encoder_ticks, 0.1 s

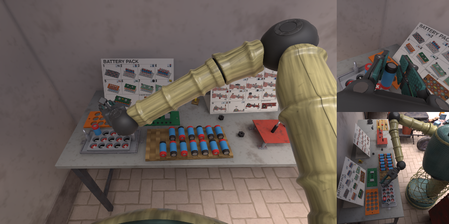R joints 110 -2 66 116 17 55 109, 584 391 199, 60 70 -38, 77 -64 4, 31. Torso joints 632. Base. Camera 131 18 666, 71 15 -68, 21 -98 0
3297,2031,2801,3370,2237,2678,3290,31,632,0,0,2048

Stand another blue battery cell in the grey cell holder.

3213,2013,2784,3352,1989,2722,3330,20,631,0,0,2048
